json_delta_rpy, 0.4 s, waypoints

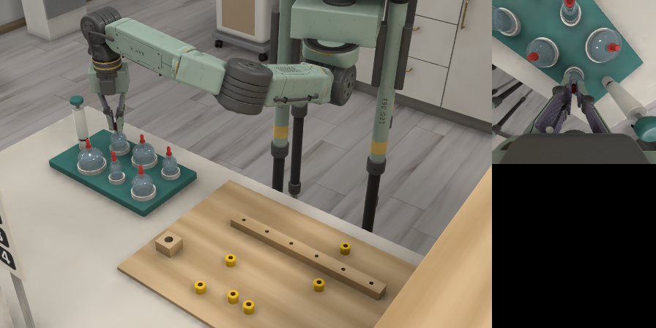R 457 -465 106, 0 0 -100, 34 -94 0, 7. Camera 1576 190 883, -78 -23 -58, -28 96 0

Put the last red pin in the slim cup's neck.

{"arm": {"position": {"x": -0.1, "y": 0.0, "z": -3.5}, "rotation": {"roll": -0.1, "pitch": 0.0, "yaw": 0.0}, "grip": 0.18}}
